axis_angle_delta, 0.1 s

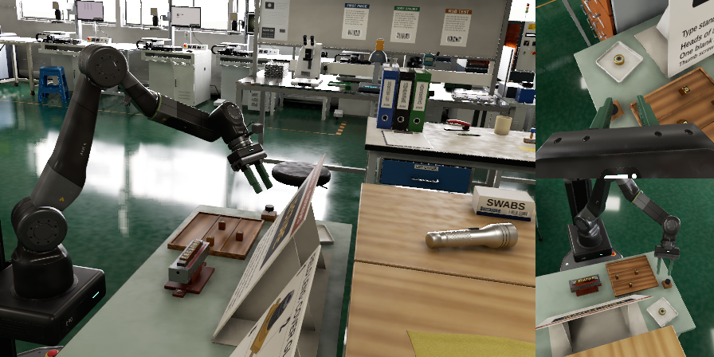R 587 266 109, 58 -25 -78, -41 -91 -1, 40. Camera 833 -1041 577, -17 93 -32, 98 19 6

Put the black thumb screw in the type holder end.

position: 0.7 3.1 -2.3; rotation: -0.27 -0.44 0.85 5.9
